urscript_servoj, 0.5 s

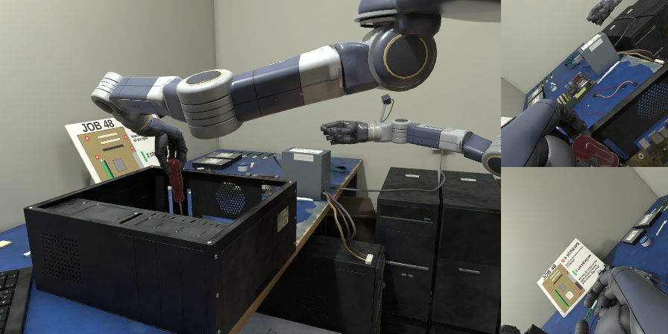R joints 36 39 -55 68 116 -46 4, 596 -28 226, -12 99 -5, 99 12 1, 8, tips 18 31 106, 18 63 108, 7 44 74, -10 40 66, -21 39 60. L joints 65 78 -75 40 117 -87 -85, 527 473 185, 8 -14 -99, -54 83 -16, 23, tips 15 -29 124, 20 -68 125, 4 -66 125, -13 -62 121, -28 -65 109. Torso joints 669. Base. Camera -417 693 411, 88 -40 -24, -42 -91 -2
servoj([0.6236, 0.6809, -0.9528, 1.1920, 2.0199, -0.8077, 0.0613]) # right
rq_move(234) # right
set_thumb([0.018, 0.031, 0.106]) # right
set_index([0.018, 0.063, 0.108]) # right
set_middle([0.007, 0.044, 0.074]) # right
set_ring([-0.010, 0.040, 0.066]) # right
set_little([-0.021, 0.039, 0.060]) # right
servoj([1.1427, 1.3656, -1.3057, 0.7009, 2.0436, -1.5111, -1.4847]) # left
rq_move(193) # left
set_thumb([0.015, -0.029, 0.124]) # left
set_index([0.020, -0.068, 0.125]) # left
set_middle([0.004, -0.066, 0.125]) # left
set_ring([-0.013, -0.062, 0.121]) # left
set_little([-0.028, -0.065, 0.109]) # left
set_torso([0.669])
set_base([0.000, 0.000, 0.0000])

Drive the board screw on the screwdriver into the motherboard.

set_thumb([0.018, 0.030, 0.106]) # right
set_little([-0.021, 0.040, 0.060]) # right
servoj([1.1259, 1.3733, -1.3040, 0.6703, 2.0396, -1.5394, -1.5242]) # left
rq_move(234) # left
set_thumb([0.020, -0.066, 0.107]) # left
set_index([0.020, -0.042, 0.115]) # left
set_middle([0.005, -0.053, 0.119]) # left
set_ring([-0.013, -0.063, 0.121]) # left
set_little([-0.028, -0.066, 0.109]) # left
set_base([0.000, 0.000, -0.0002])
